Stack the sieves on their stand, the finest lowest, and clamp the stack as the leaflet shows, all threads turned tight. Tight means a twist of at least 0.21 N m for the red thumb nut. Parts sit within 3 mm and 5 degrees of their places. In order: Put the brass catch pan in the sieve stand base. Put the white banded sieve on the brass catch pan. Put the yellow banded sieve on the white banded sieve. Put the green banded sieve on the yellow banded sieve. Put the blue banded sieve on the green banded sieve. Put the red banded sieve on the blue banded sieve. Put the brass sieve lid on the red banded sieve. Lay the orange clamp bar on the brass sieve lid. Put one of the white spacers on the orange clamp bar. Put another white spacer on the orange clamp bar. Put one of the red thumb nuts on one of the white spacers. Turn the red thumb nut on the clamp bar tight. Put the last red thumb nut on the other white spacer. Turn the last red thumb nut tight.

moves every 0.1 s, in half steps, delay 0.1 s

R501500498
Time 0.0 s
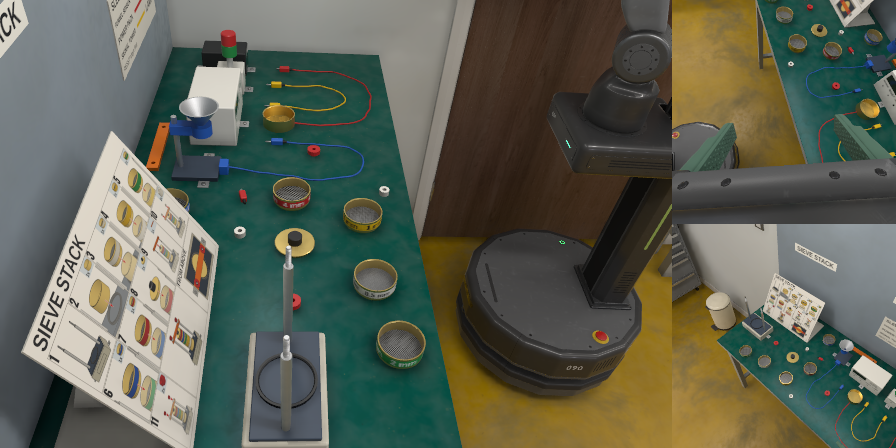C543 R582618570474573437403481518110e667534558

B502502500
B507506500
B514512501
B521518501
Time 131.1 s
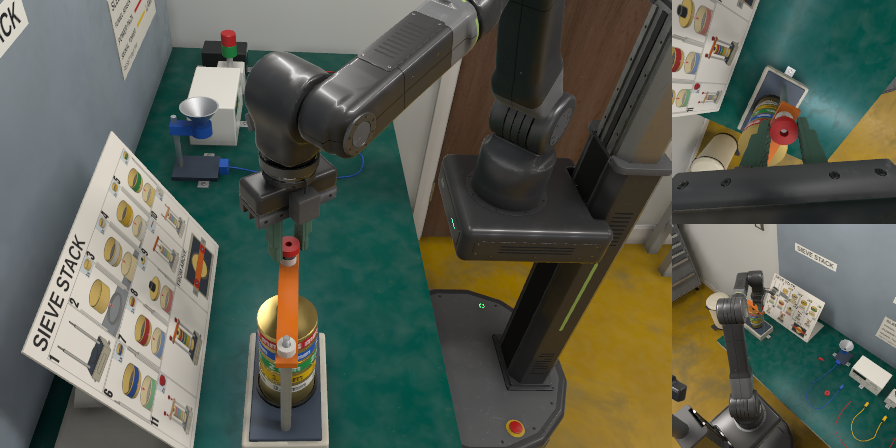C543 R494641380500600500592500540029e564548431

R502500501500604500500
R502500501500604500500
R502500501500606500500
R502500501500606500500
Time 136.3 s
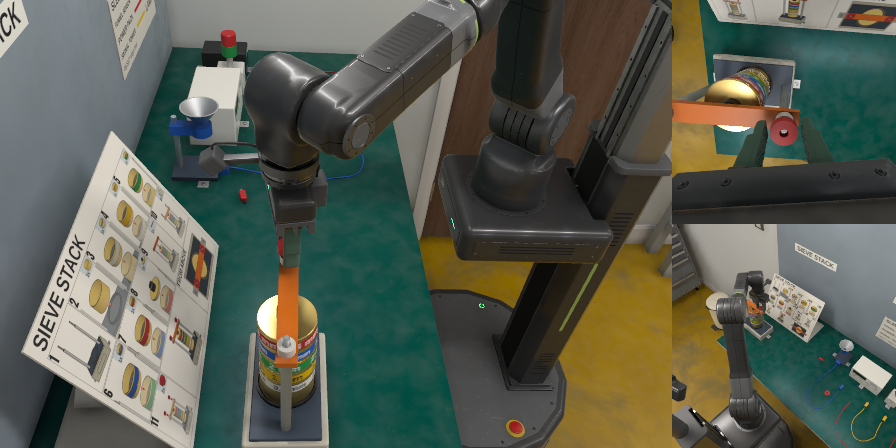C543 R494641380500600500461500592037e564548431

R504498502500474500500
hold
hold
hold
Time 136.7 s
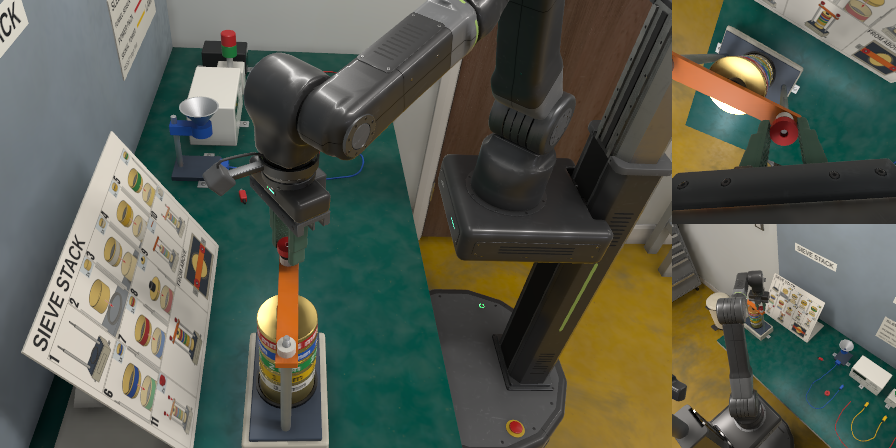C543 R494641380500600500443500582029e564548431

hold
R503498504500548500500
R503498504500594500500
R503498504499612502500
R504498502499612502500
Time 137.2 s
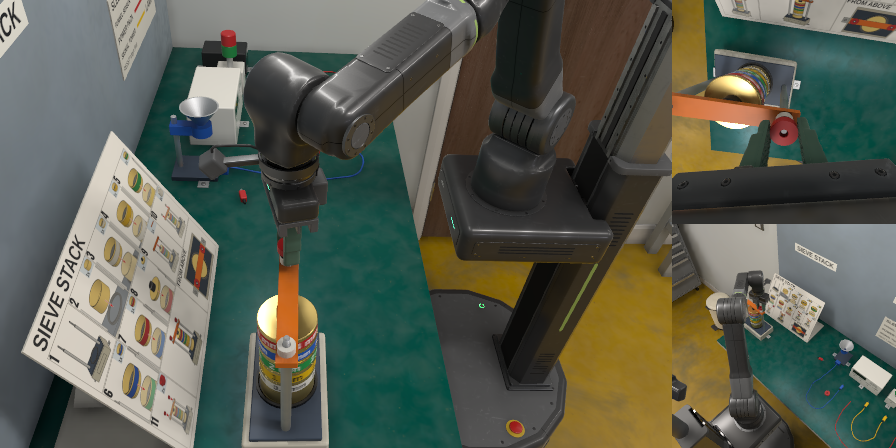C543 R494641380500600500494500600029e564548431

R504498502500612500500
R504498502498612499500
R502498501498612499500
R502498501500612500500
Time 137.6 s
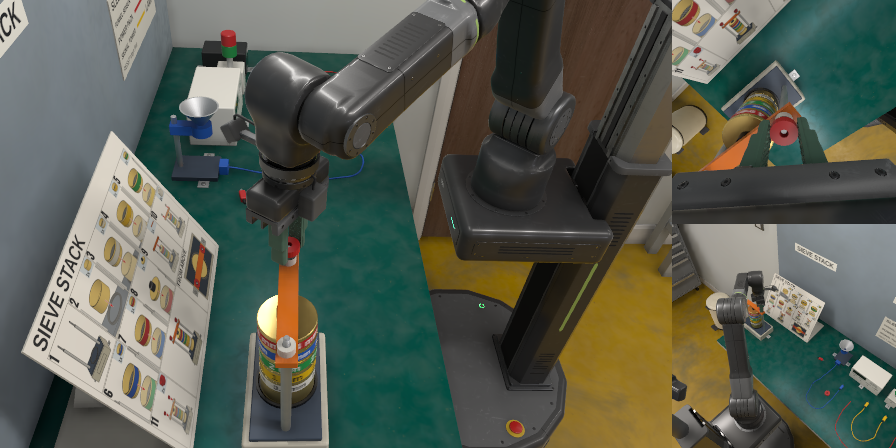C543 R494641380500600500562500578029e564548431

R502498501500612500500
R502498501500612500500
R502498501500612500500
R502498501498612499500
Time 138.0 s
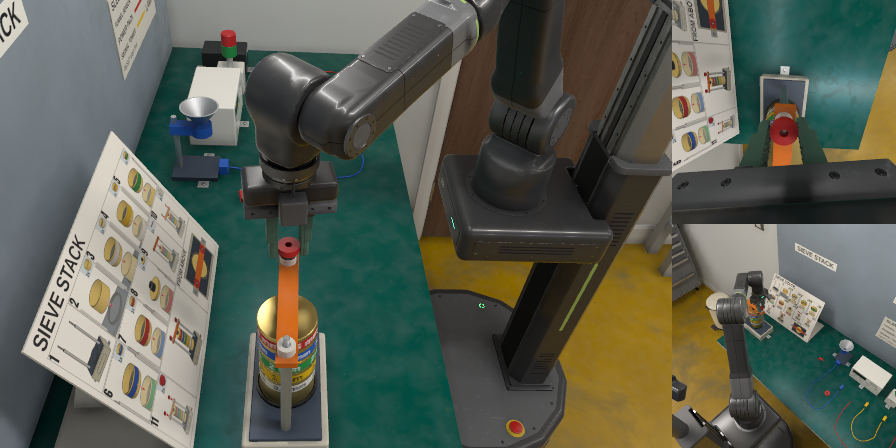C543 R495641380500600500600500496029e564548431

R502498501497612501500
R502498501500612500500
R502498501500612500500
R502498501500614500500
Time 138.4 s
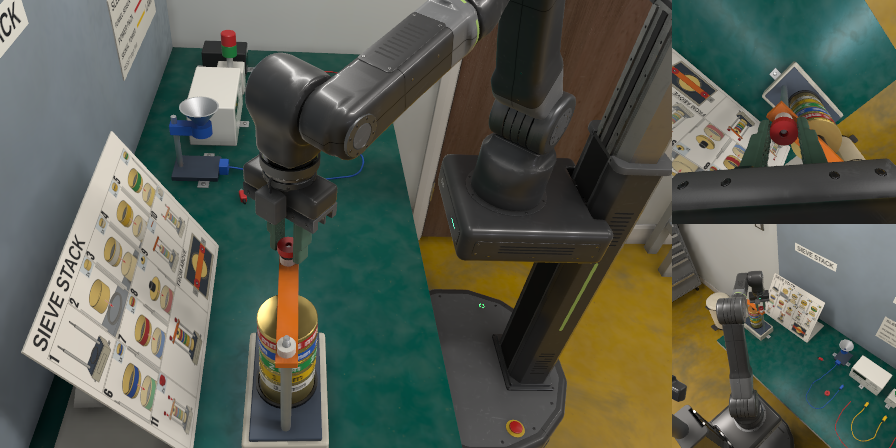C543 R495641380500600500572500431029e564548431

R502498501499614502500
R501498503499612502500
R501498503500612500500
R501498503498612499500
